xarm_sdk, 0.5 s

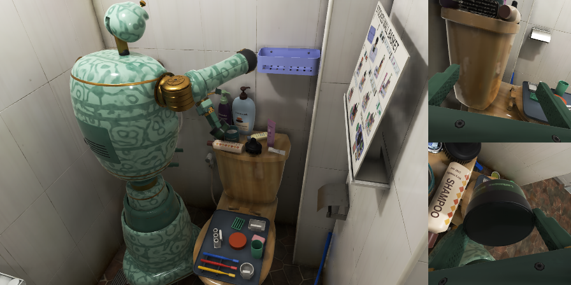R 305 -212 476, -17 -62 -77, -49 -62 61, 87. L 256 13 237, 46 -89 0, -89 -46 -1, 106. Base. Camera -608 -885 1228, 64 49 -60, 56 -83 -7
right.set_servo_cartesian([305.1, -211.9, 475.9, 141.6, -11.5, -29.2])
right.set_gripper_position(671)
left.set_servo_cartesian([256.0, 13.2, 237.0, -90.0, -89.5, -152.4])
left.set_gripper_position(818)
base.move(0.0, 0.0, 0.0)

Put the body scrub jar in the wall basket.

right.set_servo_cartesian([348.4, -268.7, 535.9, 161.2, -24.8, -70.2])
right.set_gripper_position(595)
left.set_servo_cartesian([255.9, 13.2, 237.1, -83.4, -89.5, -159.2])
